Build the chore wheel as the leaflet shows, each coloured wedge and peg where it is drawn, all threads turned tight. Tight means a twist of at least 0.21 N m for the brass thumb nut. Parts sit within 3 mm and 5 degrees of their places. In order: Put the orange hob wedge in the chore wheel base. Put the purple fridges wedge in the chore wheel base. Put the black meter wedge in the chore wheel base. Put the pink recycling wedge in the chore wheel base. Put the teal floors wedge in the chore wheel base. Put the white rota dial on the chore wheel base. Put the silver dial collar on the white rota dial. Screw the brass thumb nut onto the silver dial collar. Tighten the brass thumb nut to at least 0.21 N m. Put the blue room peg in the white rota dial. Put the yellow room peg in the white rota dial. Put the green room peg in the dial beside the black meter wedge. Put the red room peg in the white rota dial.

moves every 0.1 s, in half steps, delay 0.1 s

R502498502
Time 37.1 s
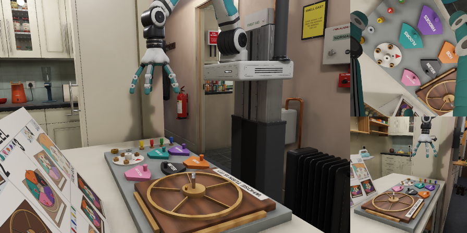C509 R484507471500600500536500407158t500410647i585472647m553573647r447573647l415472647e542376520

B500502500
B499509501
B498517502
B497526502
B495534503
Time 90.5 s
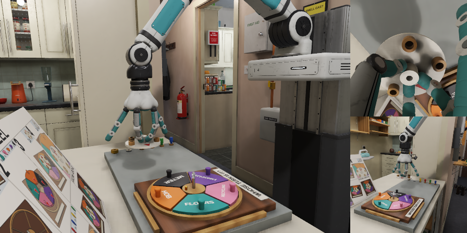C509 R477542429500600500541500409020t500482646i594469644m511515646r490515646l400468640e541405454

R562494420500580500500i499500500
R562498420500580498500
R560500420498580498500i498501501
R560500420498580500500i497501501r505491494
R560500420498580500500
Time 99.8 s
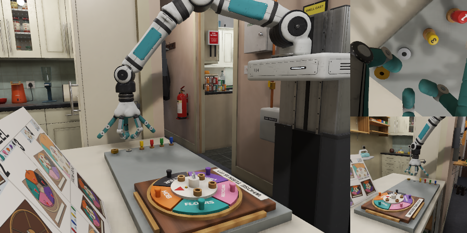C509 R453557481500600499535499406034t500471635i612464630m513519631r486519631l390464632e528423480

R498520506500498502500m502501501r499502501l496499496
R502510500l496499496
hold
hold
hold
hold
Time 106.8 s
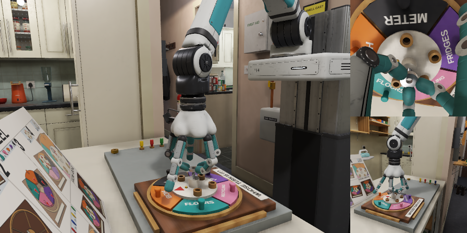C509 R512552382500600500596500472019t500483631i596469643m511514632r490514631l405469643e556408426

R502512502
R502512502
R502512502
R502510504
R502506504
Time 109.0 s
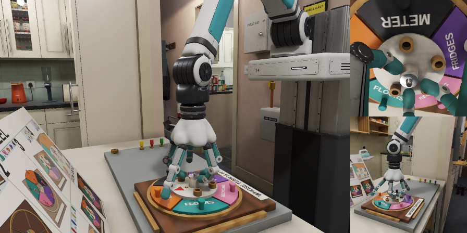C509 R512557382500600500596500472034t500475633i608465633m515520633r486520633l393465634e555412425

R500462502
R500458504l497499497
R500462502
R502474502
R502486502l497499498
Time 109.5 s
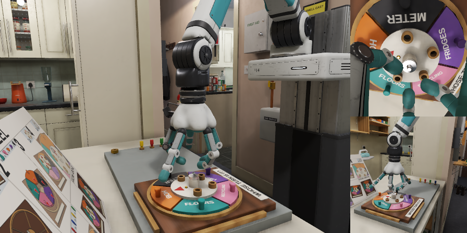C509 R511548382499600499596500472034t500475633i613463629m515520633r485520633l389464631e557406427

hold
Rl498500498
Rl499500499
hold
Rt500493506m504507506r495506506
Rt500477513m516523515r484522515
Rt500453516m527538516r472538516
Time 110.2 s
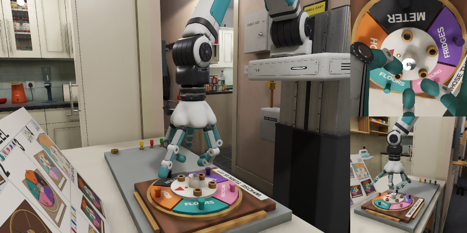C509 R512547382500600500596500472037t500473634i612463630m515521634r485521634l387463629e558405428

Rt500445508m533544508r468545508
Rt500459501m523531500r477531500
Rt500478497m514519497r486519497
hold
Rr497504499
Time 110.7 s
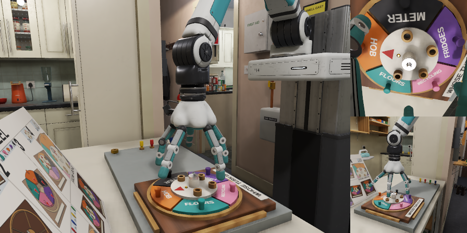C509 R512547382500600500596500472156t500413647i612463630m550569648r450569648l387463629e558405428

R500496504t500503500m500500499r500500499
R494494512t500511500m497496500r503496500
R488492522t500514500m495494500r505494500
R476492536500502500500m494492500r506492500
R464492550t500507499m494492499r506491499
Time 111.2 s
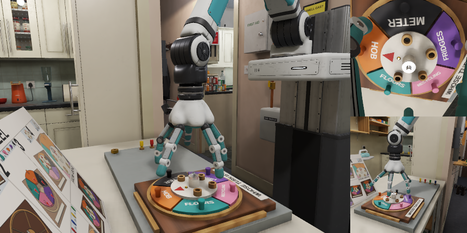C509 R510546384500600500596500472151t500420647i612463630m550569647r450569647l387463629e557404429

R452494566500502500500t500505499m494492499r506492499
R444494580500502500500t500504500m494492500r506492500
R440496586500502500500t500504500m494491500r506492500
R438496588500504500500t500505500m493491500r507491500
R438496588t500507500m493491500r507491500
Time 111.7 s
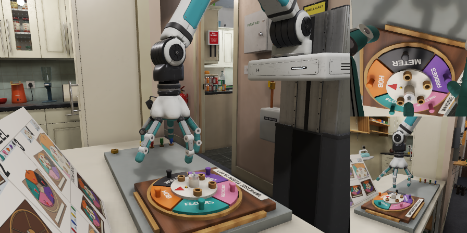C509 R496545402500600499595500470125t500429647i612463630m541556647r459557647l387463629e550403439

R438498588502502500500t500507500m493491500r507491500
R438498588502502500500t500507500m493490500r507490500
R438498586500504502500t500507500m493490500r507490500
R438498588t500508500m493490500r507490500
R438498588500502500500t500508500m493490500r507490500
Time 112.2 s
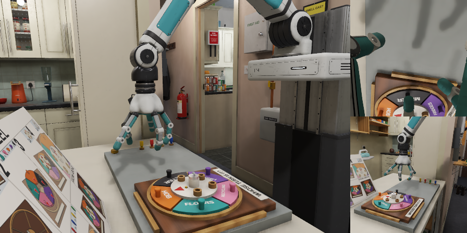C509 R478545426500600499594500467095t500439646i612463630m531543647r469543647l387463629e542406451

R438500588502504500500t500509500m493490500r507490500
R438502588t500510500m493490500r507490500
R438504586500502502500t500511500m494491500r507491500
R438506586500502502500t500511500m497496500r503496500
R440510586500504500500t500511500m497496500r503496500
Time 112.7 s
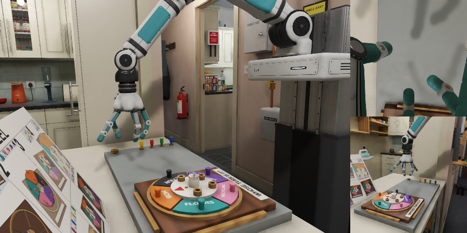C509 R461545450500600500594499465063t500453647i612463630m521529647r479529647l387463629e534413464

R440514586t500511500r501498500
R444520580500502502500t500505498m496495498r504495498l501500501
R448526570502502502500t500501500m500499500r500499500l500500501
R460530554502502502500t500501500
R472534540t500504499m498498499r502497499
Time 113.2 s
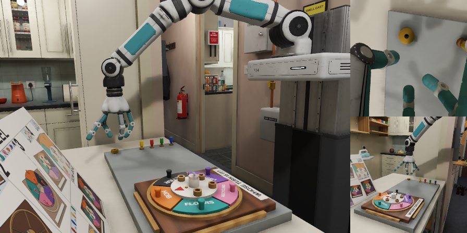C509 R444551472501600500593499463046t500466646i612463630m517523646r483524646l387463629e526427475

R484530524500502502500t500514495i497501502m492490495r508490495l503501503
R494524512t500500501i500500499m500501500r500501500l499500499
R500514504t500499501i501500499m501501501r499501501
Rt500495503m505506503r495506503
hold
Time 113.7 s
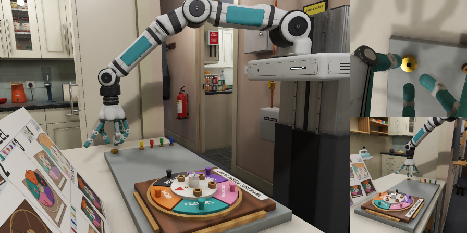C509 R439558478500600500592500461039t500470646i611464630m515521645r485522645l389464631e523437478

hold
hold
hold
R502498498m500501500
R502498496
hold
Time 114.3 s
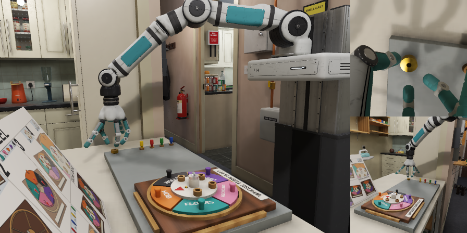C509 R439559478500600500592500461046t500469646i613464629m518525647r482525647l389464631e523437478

hold
hold
R504512502t500503500m498497500r502498500
R504528502t500506500m496495500r504495500
R504536502t500509500m495492500r506492500
R502532502t500510500m494491500r507491500
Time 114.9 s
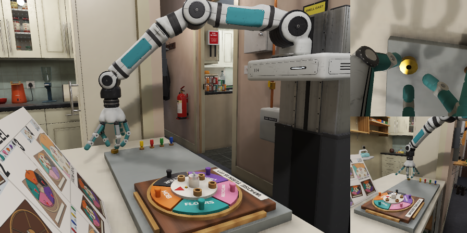C509 R440562478500600500592500461041t500471647i613464629m517523647r483523647l389464631e523440478

R502518502t500503499m498497499r502497499
Rt500513494i496501503m492490494r507490494l501500500
Rt500522486i494502505m488483488r512483487l503501503
R502498500t500528481i494502505m485479484r515478483l506502505
Rt500527481i494502505l506502505
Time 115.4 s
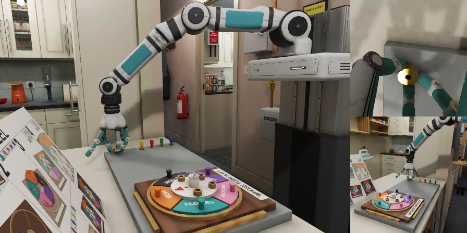C509 R440566478500600500592500461024t500480646i610465632m511516645r489517646l392465633e522443478

Rt500522486i494502505m489484489r511482488l506502505
Rt500518489i494502505m492490493r510483489l506502504
Ri494502504l504501503
Ri494502504
Ri493502504l503501502
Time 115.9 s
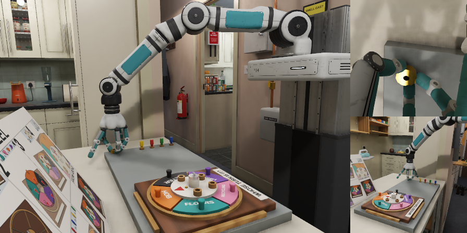C509 R440567478500600500592500461022t500481645i601467639m510514644r489517646l400468640e522443478

R502494500i493502504r509482489l501500500
R502480500
R506462496500498500500i495502503m492490493l501500500
R518444478500494500500i496501502l504501502
R534432456500488500500t500520488m492489493r511481488l506502503
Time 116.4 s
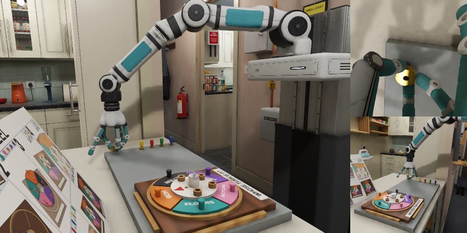C509 R440563478500600500592500462022t500481645i593470644m509514644r488517646l402468640e523440478

R554436430500482500500t500523486m491486491r512479486l506502503
R570450410500476500500t500525483i499500500m489484489r514477483l505502503
R576466398500474498500t500526482m489483488r515476482l504502502
R578476396500474498500
R578484396500474500500m489484488r514476482
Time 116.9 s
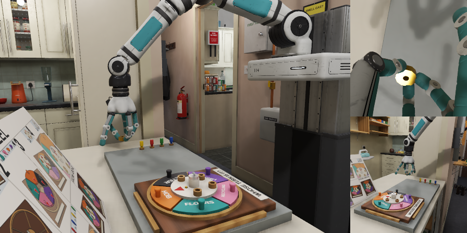C509 R455548457500600500598500479021t500481645i589471645m509514644r488517646l409470644e531418468

R578488398500472500500
R580492398498472498500
R580496396498472498500
R578498396500474500500t499524484i499501501m491486490r513477484l501500500
R580498396500474500500t499526482m489484489r514475482
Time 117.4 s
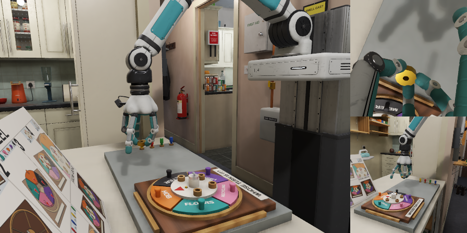C509 R477546428500600500600500506021t500481645i589471645m509514644r488516646l411471645e541407452

R578498398498472498500t499524484m490486490r513477484
R578500398498472498500t499525483m490485490r513476483
R576500400498474500500t499526482m490484489r514475482
R574500404498474500500t499526482l499500500
R564500418500478498500t499526482
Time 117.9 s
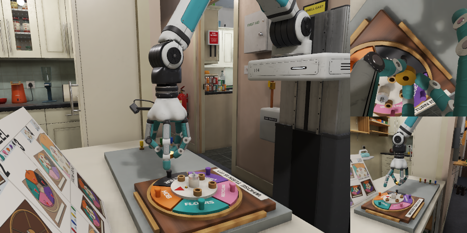C509 R499547399500600500595500531021t500481645i589472646m509514644r487516646l412472645e551404436

R552502434500482498500
R538504454498488500500
R526504470498492500500t499522486i499500500m493488493r512478485l501500501
R512502486t499521486m494489493
Rt499524484i500500499m492487491r514477483l501500500
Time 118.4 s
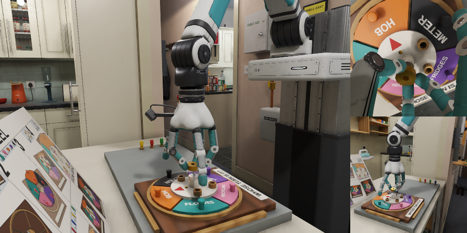C509 R512548382500600500589500546021t500481645i588472646m509514645r487516646l411471645e558406427

Rt499527482m490484489r515475481
Rt499527481
Rt499527481i501499500
Rt499526481l499500500
R502498504t499526481r515474480
R500498506t499526482m491485490
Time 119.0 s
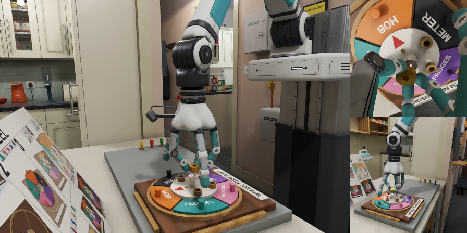C509 R512548382500600500589500546021t500481645i589471645m509514645r488516646l412471645e558406427

Rt499526482
Rt499526482
Rt499526482
Rt499526482
R502498504t498526482
R502502506t498526482
R502506508t498526482m492485491
R502506506t498526482
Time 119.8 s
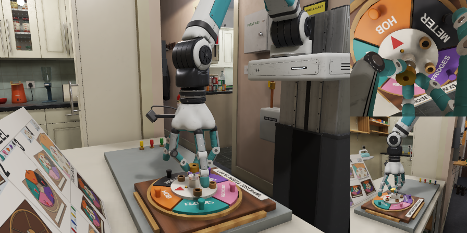C509 R512548382500600500589500546021t500481644i589471645m509514645r488516646l411471645e557406427

R500504504t498526482r516474479
R500506502t498526482r516473479
Rt498526482
Rt498526481m491486490
Rt498526481
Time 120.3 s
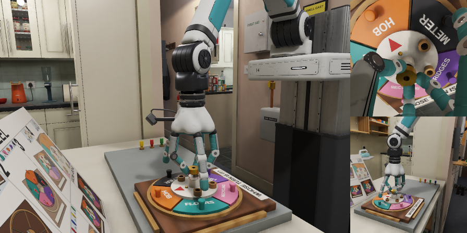C509 R512550383500600500589500546021t500481644i589471645m510514645r489517645l411471645e557407427

Rt498526481
Rt498526482
R502500502500510500500t498526482m491486491
R504500502500532500500t498526482r514473479
R504500502500558500500t498526482m491487491
R504500502500582500500t498526482r514472479
R504500502500596500500t498526482
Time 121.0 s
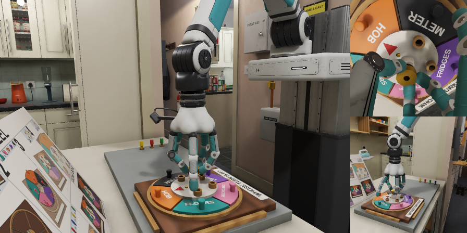C509 R512550383500600500599500516021t500481645i589471645m510513645r489517645l411472645e557407427

R504500500500598500500t498526482
R504500500500598500500t499526482
R504500500500600500500t499526482r513472479
R504500500500600500500t499526482
R502500500500600500500t499526482
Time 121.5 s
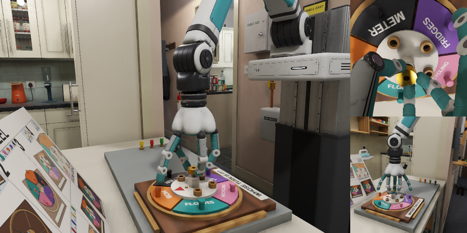C509 R512550383500600500571500430021t500481645i589471645m510513645r489517645l411472645e557407427

R502500500500600500500t499526482
R502500500500598500500t499526482m491488492
R500500500500598500500t499526482r513471479
R500500500500600500500t499526482
R500500500500600500500t499526482
